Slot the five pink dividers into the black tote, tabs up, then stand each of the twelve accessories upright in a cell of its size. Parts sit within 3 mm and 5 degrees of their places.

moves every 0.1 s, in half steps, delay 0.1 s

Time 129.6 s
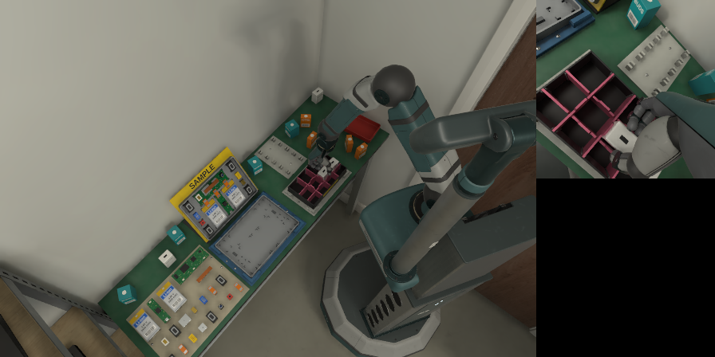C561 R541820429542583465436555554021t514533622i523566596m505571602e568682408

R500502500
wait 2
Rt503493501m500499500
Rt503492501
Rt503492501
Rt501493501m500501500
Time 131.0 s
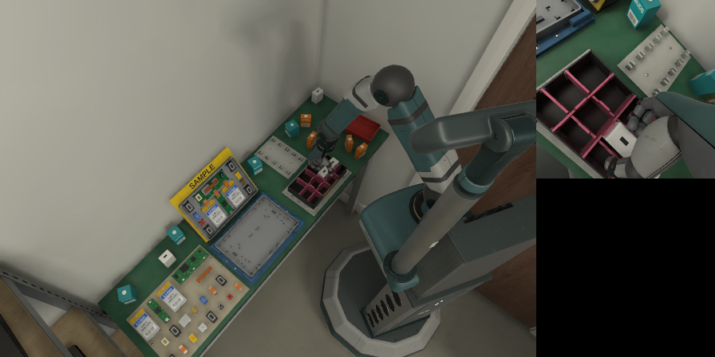C561 R541820429542583465436555554031t516523623i523566596m505571601e568681407

R496460535502488501500t499498500
R496468564503478499500t499497501
R496482601504464499500t499497501
R496494626507452498500t500497501
R498500639507446498500t500498500
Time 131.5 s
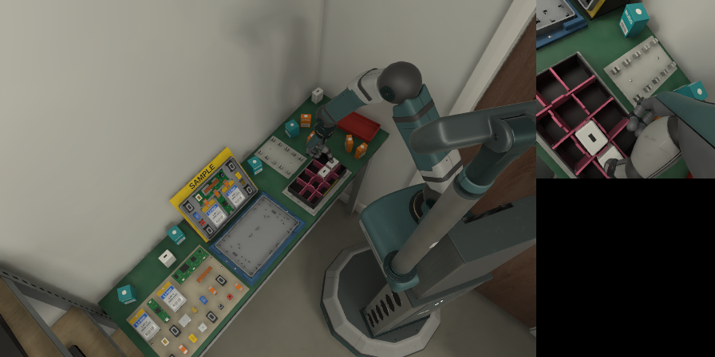C561 R540813446549584476427554542034t515520624i523566596m505572601e572682412

R497500641507444498500t500498500
R498500639510442497500
R500500640510440497500
R500502640510440497500
R500502640510440495500
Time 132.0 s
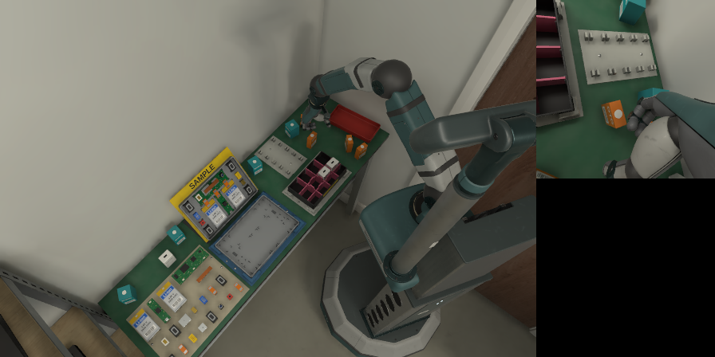C561 R539813484555583509417555504036t515518624i523566596m505572601e572697427

R500500640510438495500
R502500639510438495500
R503502630510442495500
R502506615510450495500
R501510581508464496500
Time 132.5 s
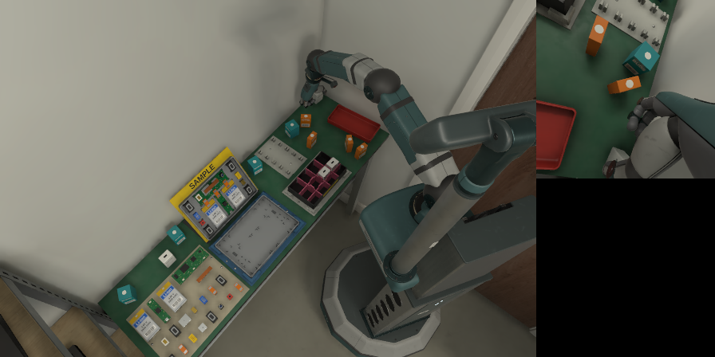C561 R539813520546578542428560466036t515518624i523566596m505572601e572722439

R500514547505478498500
R500508519
R500502506
hold
hold
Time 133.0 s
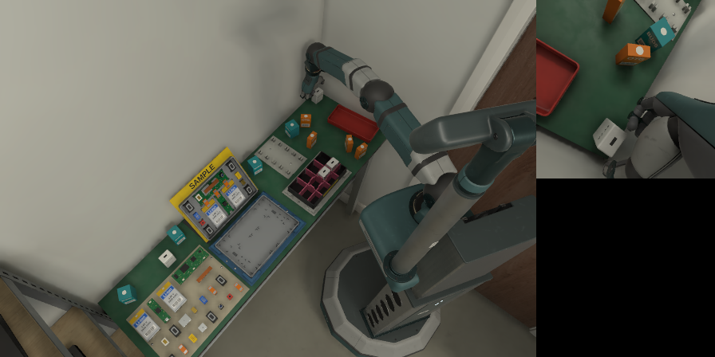C561 R539815529540576550434562458036t515518624i523566596m505572601e573731442

R500500500t500495500
Rt501492500
hold
Rt500495500
Rt500497500
hold
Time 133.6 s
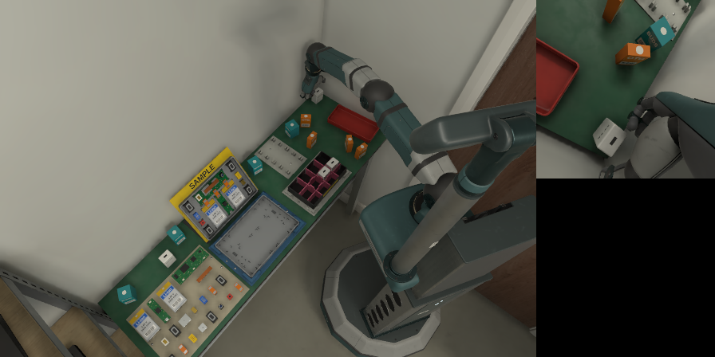C561 R539815529540576550434562459046t515508624i523566596m505572601e573731442

Rt500498500
Rt500498500
hold
Rt500498500
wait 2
R502520501500502500500
R502538501500504500500
R502546501
R502538501500502500500
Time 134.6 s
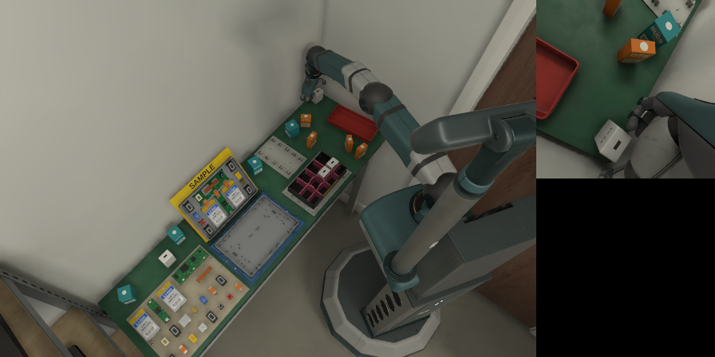C561 R539821529541577549433562460047t515506624i523566596m505572601e573735442

R506528502
R507516505
hold
R501500503
hold
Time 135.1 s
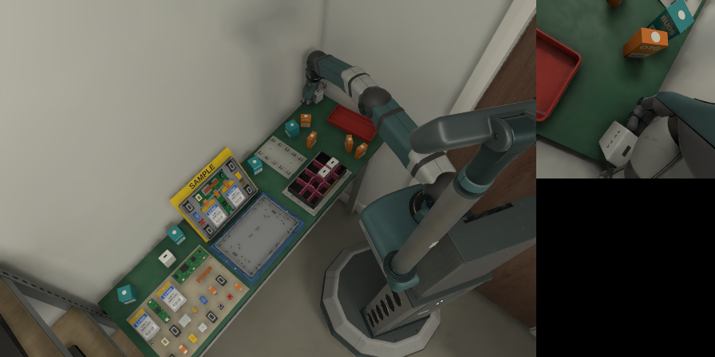C561 R540825530541577549433562460047t515506624i523566596m505572601e573739443

hold
Rt499509500
Rt496508500
Rt496508500
Rt498509499
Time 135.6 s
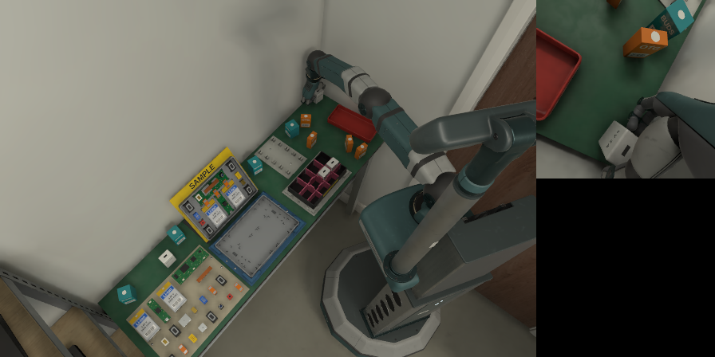C561 R540825530541577549433562460040t512514624i523566596m505572601e573740443

Rt500509499
Rt501509499
Rt501509499m500499500
Rt500509499
hold
Rt501509499
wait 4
R500500500
R500498500
R500494500
R500490500
R501480496
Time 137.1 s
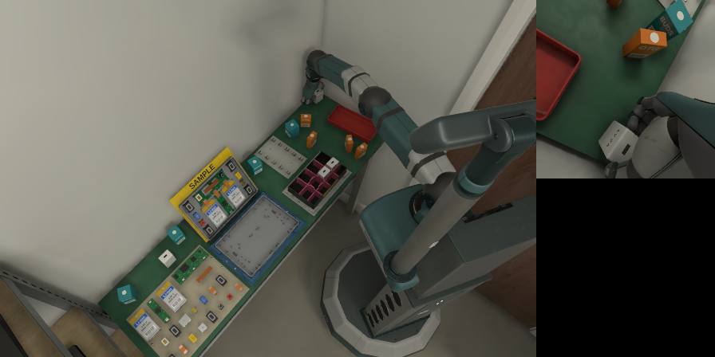C561 R540824530541577549433562460036t512518624i523567596m505572602e573739443

R502468488
R508452460
R514442431500498500500
R521454397500496500500
R528478372500494500500
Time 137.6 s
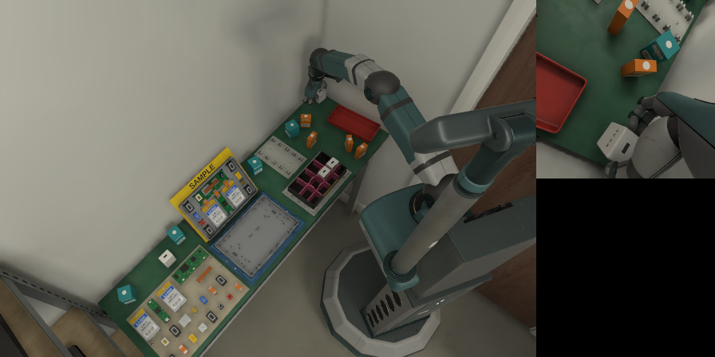C561 R543813517540576551433562459036t512518624i523567596m505572602e574711436

R531496358498492499500
R532500354498492499500
R530502360498492499500
R526504371496492499500
R519520403496494499500
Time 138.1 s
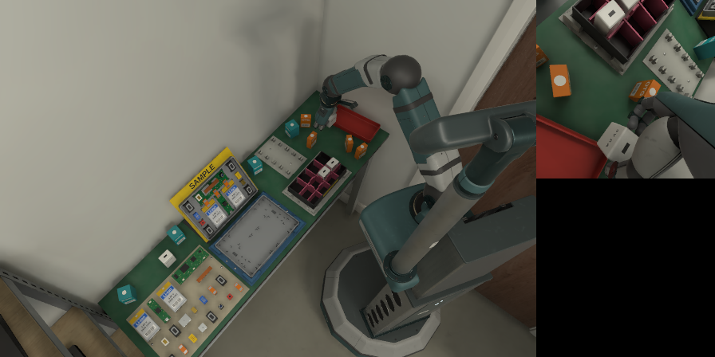C561 R551813481536576554436562455036t512518624i523567596m505572602e577686421

R512538443498496499500
R505544474
R501536492
R499520496498500499500
hold
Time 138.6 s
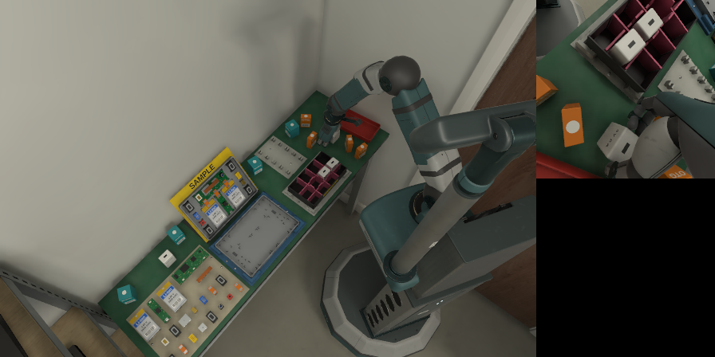C561 R552821474535576554437562453036t512518624i523567596m505572602e575688421

R500502500
hold
hold
R500504500
R500512500
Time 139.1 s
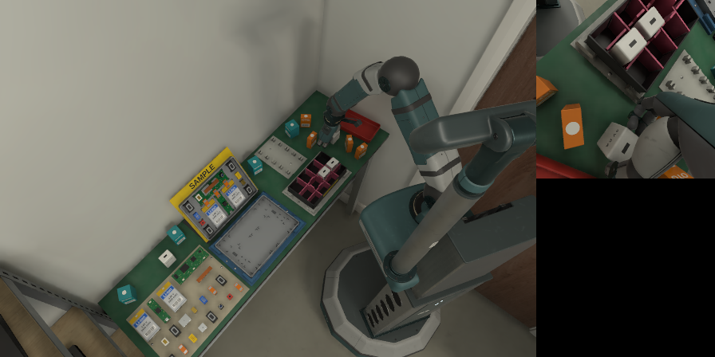C561 R552822474536577554437562453036t512518624i523567596m505572602e575689422

R499516502
R499514502
R500510500
R501508498
hold
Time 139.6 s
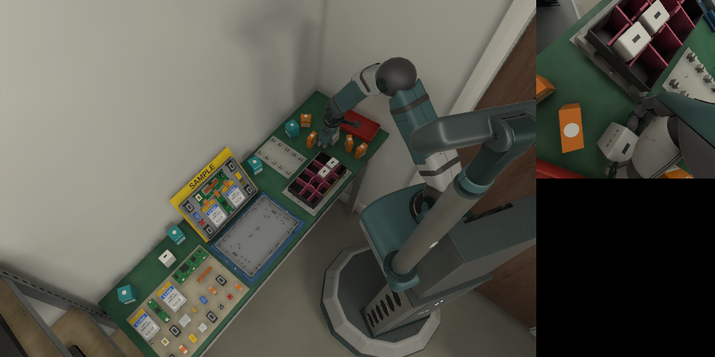C561 R552824474535576554437562453036t512518624i523566596m505571601e574691423

Rt502508499
hold
Rt503508499
Rt503494500
Rt503492500
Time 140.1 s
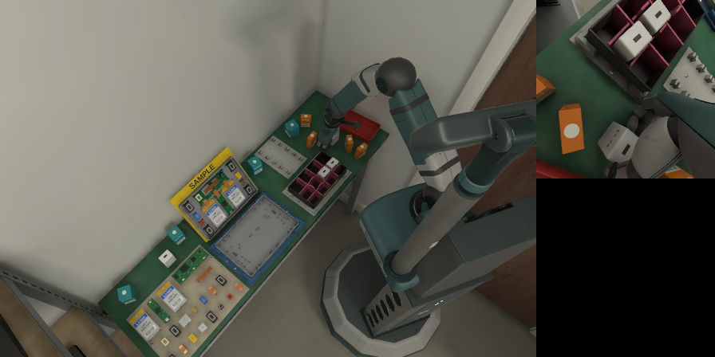C561 R552825474535577554437562453037t513516624i523566596m505571601e574691423

Rt503492500
R502500501t502493500
R502500501t500495500
hold
hold
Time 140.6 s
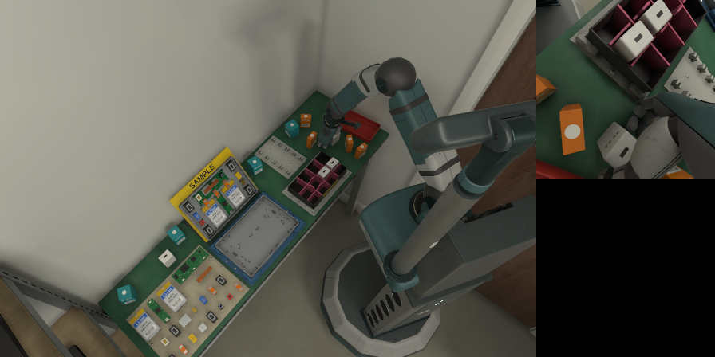C561 R552825474536577554437562453047t515506624i523566596m505571601e574691423

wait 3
R498486499
R497470497500502500500
R498448499497516501500
R499436502493532502500
R500450506490558503500
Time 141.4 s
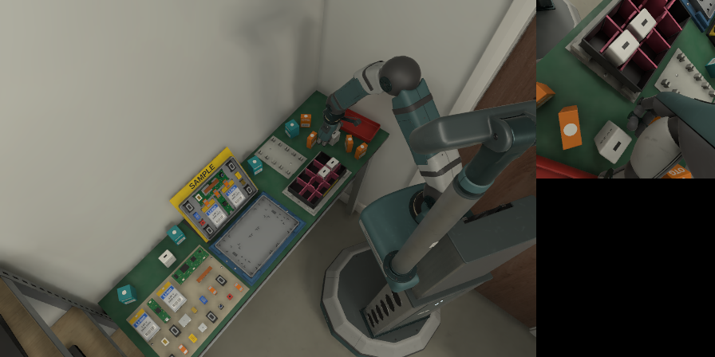C561 R552816474541578548432561459048t515506624i523566596m505571601e576685419

R501476509486580504500
R502494513486594504500
R504500514486600504500
R506500513487602502500
R506500513487600500500
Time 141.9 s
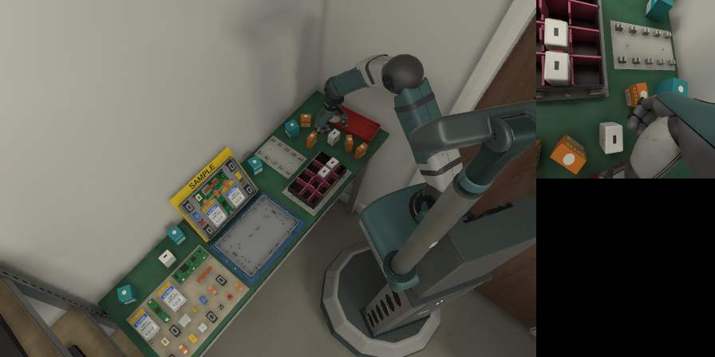C561 R553813474557582495419556516048t515506624i523566596m505571601e578689423

R509502512490596499500
R509506510492586497500
R507512505494560498500
R503514503496534499500
R502510501
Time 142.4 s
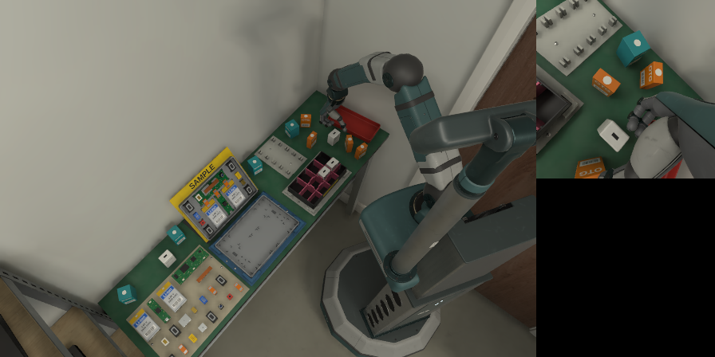C561 R554815475542580457444560557048t515506624i523566596m505571601e579693428

R500504500500504500500
hold
R500500500
Rt499508500
Rt499509500
hold
